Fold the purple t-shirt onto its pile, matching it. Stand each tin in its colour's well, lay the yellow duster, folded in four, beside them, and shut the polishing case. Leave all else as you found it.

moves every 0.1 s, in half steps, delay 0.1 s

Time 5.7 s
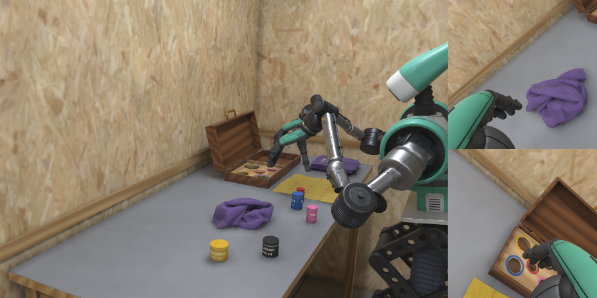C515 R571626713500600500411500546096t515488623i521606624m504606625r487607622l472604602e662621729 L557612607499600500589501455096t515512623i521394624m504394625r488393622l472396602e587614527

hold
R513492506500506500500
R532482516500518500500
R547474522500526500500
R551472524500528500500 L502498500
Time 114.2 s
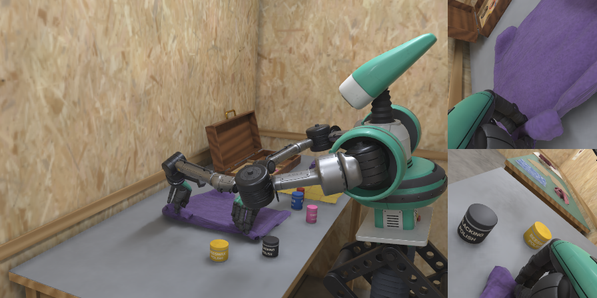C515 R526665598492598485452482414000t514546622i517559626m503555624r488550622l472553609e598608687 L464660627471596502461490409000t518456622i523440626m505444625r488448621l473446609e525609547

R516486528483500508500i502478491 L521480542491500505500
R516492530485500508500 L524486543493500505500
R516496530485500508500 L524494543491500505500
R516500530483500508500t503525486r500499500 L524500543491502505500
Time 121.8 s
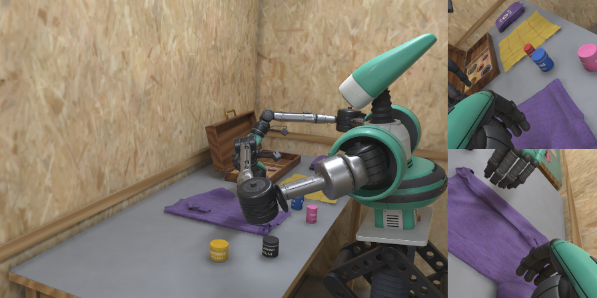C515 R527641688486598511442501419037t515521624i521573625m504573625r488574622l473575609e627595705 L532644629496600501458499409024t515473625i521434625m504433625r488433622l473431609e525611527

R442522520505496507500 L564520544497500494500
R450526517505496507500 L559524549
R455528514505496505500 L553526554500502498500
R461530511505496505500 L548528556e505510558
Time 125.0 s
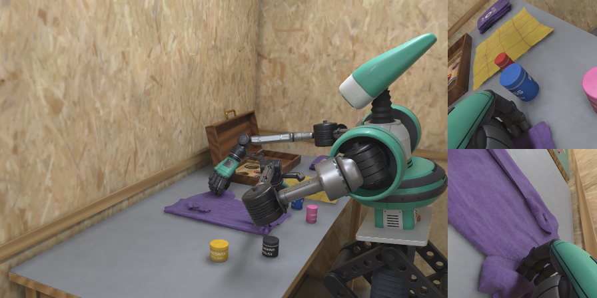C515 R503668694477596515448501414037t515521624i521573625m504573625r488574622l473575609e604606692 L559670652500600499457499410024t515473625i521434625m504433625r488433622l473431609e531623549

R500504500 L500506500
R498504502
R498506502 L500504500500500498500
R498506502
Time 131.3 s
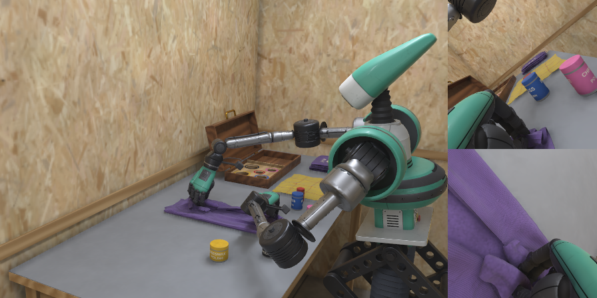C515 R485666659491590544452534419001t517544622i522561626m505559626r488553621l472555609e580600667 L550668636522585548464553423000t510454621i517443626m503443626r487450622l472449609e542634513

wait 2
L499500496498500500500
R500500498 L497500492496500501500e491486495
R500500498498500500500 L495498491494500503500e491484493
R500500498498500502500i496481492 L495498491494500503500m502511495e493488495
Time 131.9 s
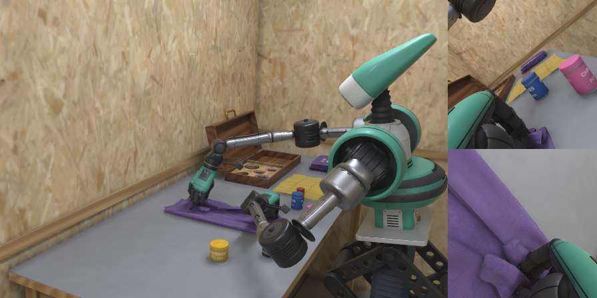C515 R485666660491590544452534419001t518544622i524561626m504559626r488553621l473555609e580600667 L550668635522586547464552422000t510454621i517443626m503443626r487450622l472449609e541633513

R502500502496500502500t500515493i497487495m500494497r500504501l499504500 L497498492494500503500t507485492i503514494m502506496r500496500l500496501
R502500504496500502500t499495500i498499498m500504499r500512501l500508500 L499498492491500505500t505504500i504501498m501497498r500489500l499490501
R502498504494500503500t499482503i500508500m500510500r500516500l500515500 L499498494489500505500t504517503i503492500m500492499r500486500l500485500
R500496502494500503500t498479503i500509500m500511500l500510500 L501498496489500505500t503520503i502490500m500491500r500491500
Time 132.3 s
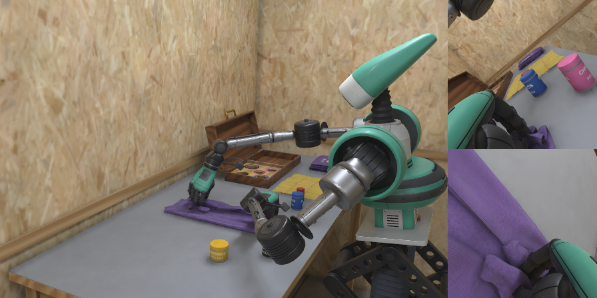C515 R485666659490590541451532419003t516543622i521561626m504560626r487557622l472558609e581600668 L549668633520588542463547420000t512454621i519443625m504442625r487446622l472445610e539631512

R500496502494500503500t499481502i500509500r500507500l500508500 L501498496488500504500t502518503i501490501r500492500l501492499
R502498502495500505500t499492500i500503500m500503500r500503500l500505500 L499498496489500505500t500507501i500496500m500497500
R502498504495500505500t500499500 L499498494489500505500
R502496504494500503500m500499500e506494513 L499496494489502505500i500501500
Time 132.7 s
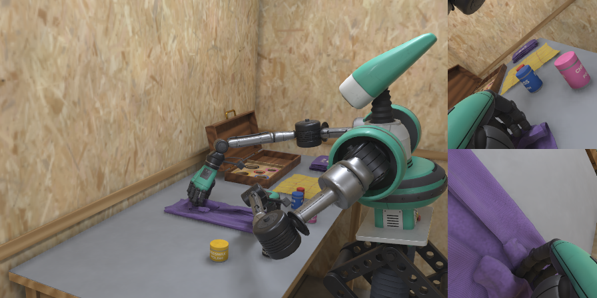C515 R485666660488592538451528418033t515523624i521570625m504571626r487570622l472569610e583600671 L549668632517592536462540417024t515473624i521433625m504433625r487435622l472433609e537628513

R502494502496500502500e505492509 L499498490489500505500
R502492504496502502500 L498498486491500505500
R502490504496502502500 L498498482491500505500
R502492502494502503500 L498500482489500505500t500499500
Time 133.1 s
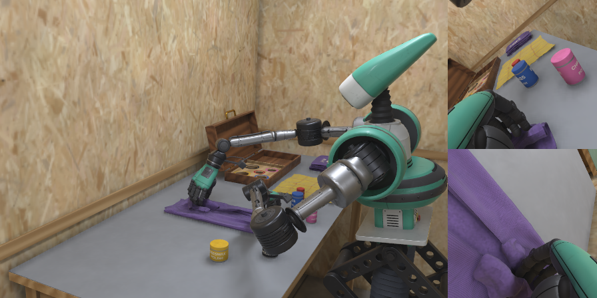C515 R486665661485593535450524417032t515523624i521570625m504570625r487571622l472572610e584599673 L548667630513595528460531414025t515473625i521434625m504433625r487433622l473432609e535625513

R500490502 L496500484489500505500
R501492504496500502500 L496500484488500504500
R502490502496500502500 L496500482488500504500
R502492502496502502500 L496498482489500505500
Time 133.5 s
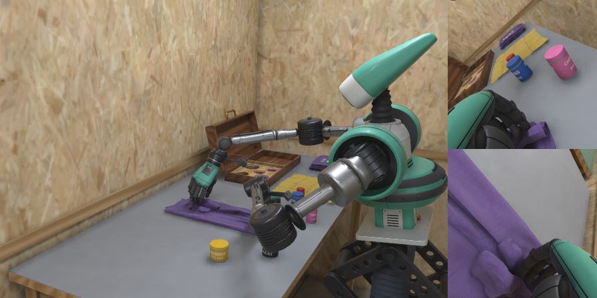C515 R486663661484593533449521417032t515523624i521570625m504570625r487571622l472572610e585599675 L548668627509597521459523412024t515472625i521434625m504433625r487433622l473432609e534623513

L499498490
R500496502498500500500
hold
hold
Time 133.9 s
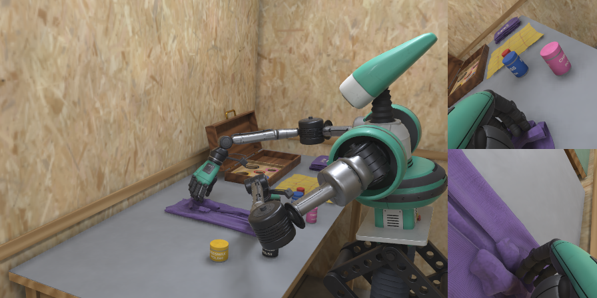C515 R486662661483594531448518417032t515523624i521570625m504570625r487571622l472572610e586599676 L547667624507599515459517411024t515472625i521434625m504433625r487433622l473432609e534622512

R502494502500502500500t500499500i500501500m500501500r500501500l500501500 L500492498498500500500t500501500i500499500r500499500l500499500
R502488504498504502500t500498500i500502500m500502500r500502500l500502500 L498482496496498501500t500504500i500496500m500497500r500496500l500496500
R501476506494508503500 L491464493494496503500
R501468508492512503500 L487452490491494505500t500502500i500498500m500498500r500498500l500498500
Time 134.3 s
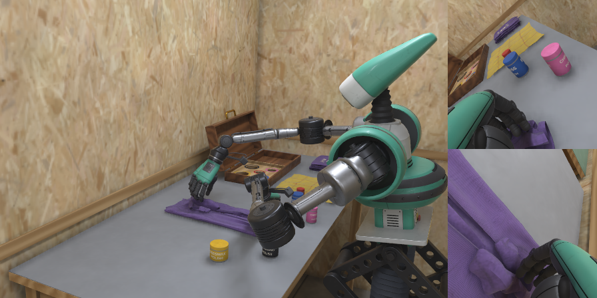C515 R486661661483594530447518417032t515523624i521571625m504570626r487571622l472573610e587599677 L547667624507599515459516410024t515473625i521433625m504433625r487433622l473431609e533621512

R500466512492516503500 L474444483491492505500t500503500i500497500m500497500r500497500l500497500
R500470514492518503500 L463444477491488505500e488462485
R500478516492520503500 L452450472493484505500
R500484516492520503500 L444456469495480507500
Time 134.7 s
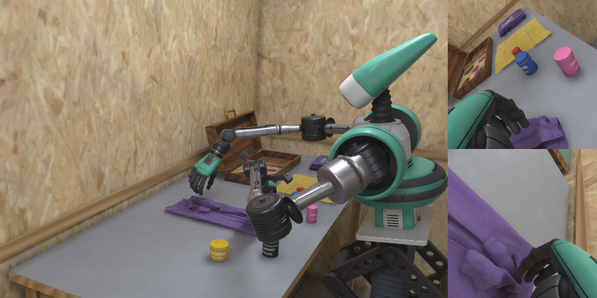C515 R486655664484595527438511422035t515522624i521572625m504572626r487573622l472574610e589597680 L541655620502600509464509407033t514477625i521429625m504429625r487428622l473426609e531615511

R498490516494522503500 L439460467497480506500
R498492518494522501500 L437462466497478506500
R498494516496520501500e505488507 L435468468497478504500
R498494516496520502500e507486509 L434470474499478504500
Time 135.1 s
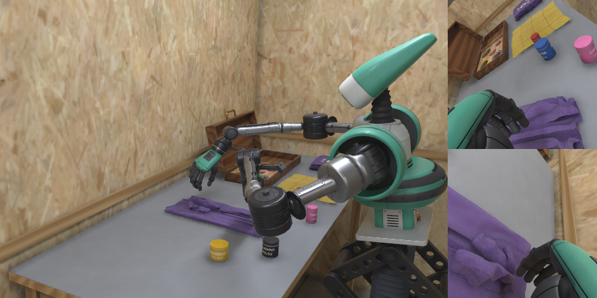C515 R486652667487596524427507432035t515522624i521572625m504572626r487573622l472574610e591596683 L529647613497600506478505403035t514478625i521428625m504428625r487427622l472426609e531609505

R496494515496520502500 L431476485499480506500
R496496515496518501500 L431482497497480508500
R494500513496516501500 L431492511497480506500
R491500511496516502500 L430498523497480506500
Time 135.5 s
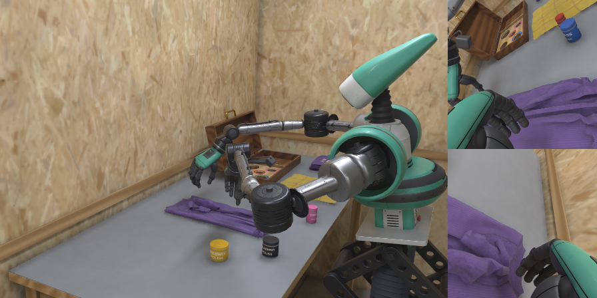C515 R486651670489597523418504443035t515521624i521572625m504572626r487573622l472574610e592594684 L515642610492600504493503400035t514478625i521428625m504428625r487427622l472426609e531606503

R491502511498514502500 L427504531499480508500
R491502511498514500500 L428506535499480508500e482500545
R491502509498514500500 L428506537499480508500e482498549
R491500509498514500500 L428508537499480508500e483500553
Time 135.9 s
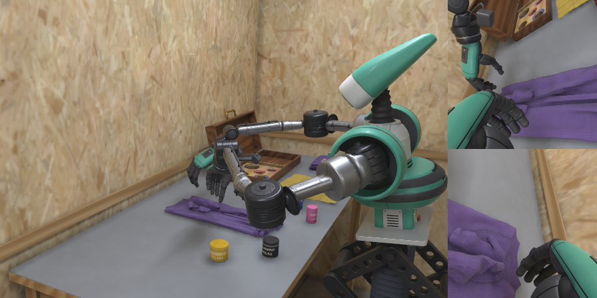C515 R484652673491597522412502452035t515521624i521572625m504572626r487573622l472574610e591594684 L499642615488599501507502400035t514478625i521428625m504428625r487427622l473426609e528607511

R491502509498512500500 L428510539499482508500e485502554
R491502509498512502500 L431512541499482508500
R491504509498512502500 L433514547499484508500
R489506507498510502500 L438518548499486506500
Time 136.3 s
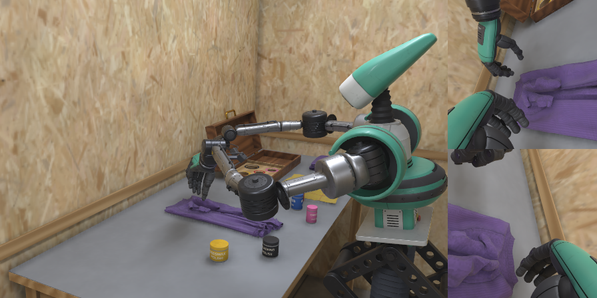C515 R482652674492597521408501460035t515521624i521572625m504572626r487573622l472574610e590594682 L484644623483599498521501402035t514478625i521428625m504428625r487427622l472426609e525607522

R489508505500510500500 L442522552499488506500
R487508506500508500500 L447526555499490506500
R487508506500508502500 L449530559501492504500
R487510506500508502500 L451530559501494504500
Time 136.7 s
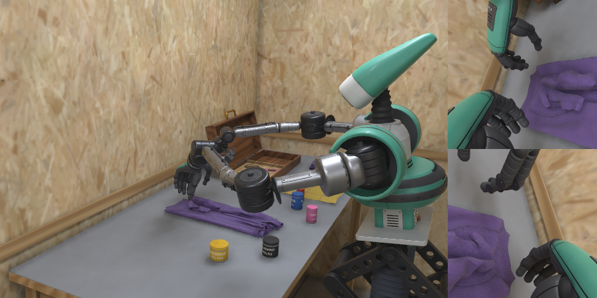C515 R479654676493597521406500467035t515521624i521572625m504572626r487573622l472574610e588595680 L472648634481598495529501404035t514478625i521428625m504428625r487427622l472426609e524608538

R488508504500506502500 L455528554501494504500
R488508504500504500500 L461524545501496506500
R492504503500504500500 L472516532501496504500
R496502501 L482510520
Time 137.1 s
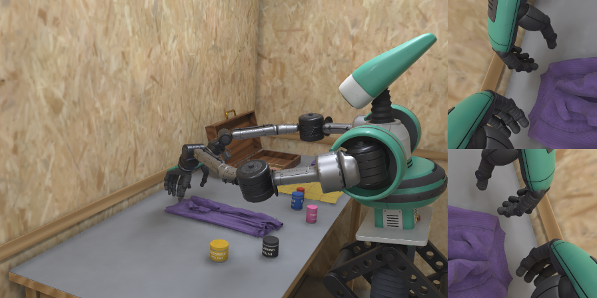C515 R477655677493597521404499471035t515521624i521572625m504572626r487573622l472574610e586596676 L463654643480598494533501406035t514478625i521428625m504428625r487427622l472426609e526607555

R498500500 L493504511
L499500504500500502500
hold
hold
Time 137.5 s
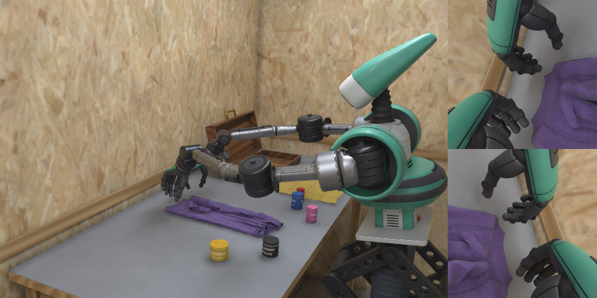C515 R476656677493597521404500472035t515521624i521572625m504572626r487573622l472574610e585596675 L460656647479598493534501406035t514478625i521428625m504428625r487427622l472426609e528606560

R500502500 L500504500
R500508500 L500510502
R500518500 L498518502
R498526500 L497526504
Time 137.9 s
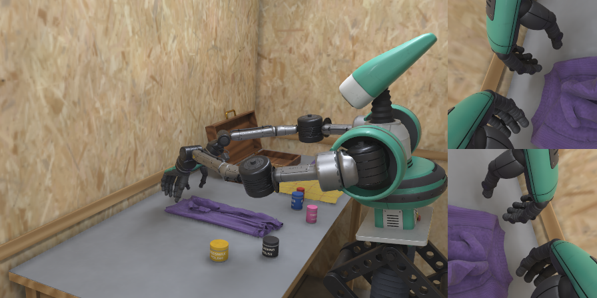C515 R476657677493597521404499472035t515521624i521572625m504572626r487573622l472574610e585597675 L460656647478597493534501406035t514478625i521428625m504428625r487427622l472426609e528607561

R496536501 L495536505
R496540501 L495540507
R498538500 L493538507
R498532500 L495532507
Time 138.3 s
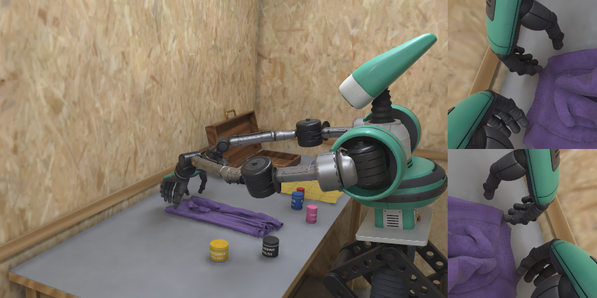C515 R475664677493597521404500472035t515521624i521572625m504572626r487573622l472574610e583601672 L459663648478597493534501406035t514478625i521428625m504428625r487427622l472426609e530608565

R498522500 L497522504
R500514500 L498514502
R500506500
R500502498 Lt501501500
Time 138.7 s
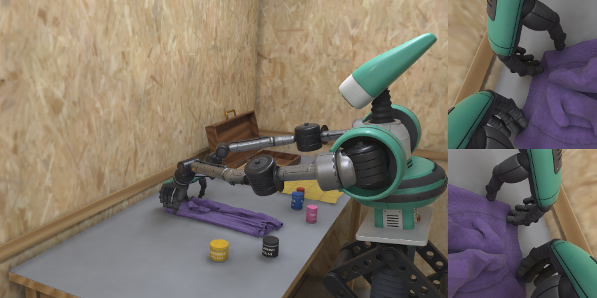C515 R475669678493597521404499472036t515521624i521572625m504572626r487573622l472574610e582604669 L458669649478597493534501406035t514478624i521428625m504428625r487427622l472426609e533609570

hold
hold
hold
R500502500 L500502498
R500504502 L500504498
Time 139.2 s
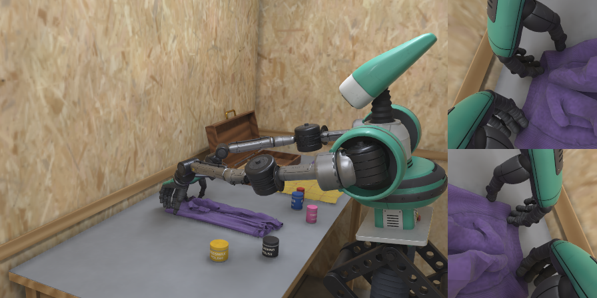C515 R475669677493597521404499472036t515521624i521572625m504572626r487573622l472574610e582604668 L458669649478597493534501406035t515478624i521428625m504428625r487427622l472426609e533609571

R500506502 L498506498
R500506502 L498506500
hold
R500508502500500500500
